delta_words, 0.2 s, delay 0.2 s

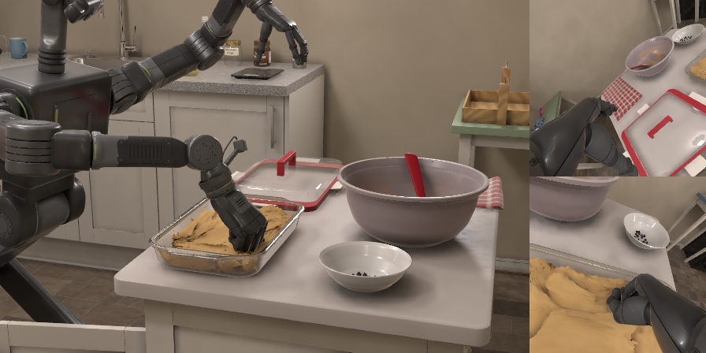R -39 560 1397, -6 95 32, 82 23 -53, 0, tips 37 66 98, 21 42 63, 5 40 63, -10 37 58, -22 37 54. L 35 255 1956, 0 100 0, -89 0 45, 96, tips 15 12 123, 21 -106 124, 4 -106 125, -13 -107 122, -28 -104 102. Base. Camera 573, 0 28 96, 100 0 0

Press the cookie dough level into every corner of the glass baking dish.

R left 8 down 15 near 15 cw 1 tipleft 2t496500507m500500501r500501500 L right 1 up 1 near 2 tipaway 0 B500500500
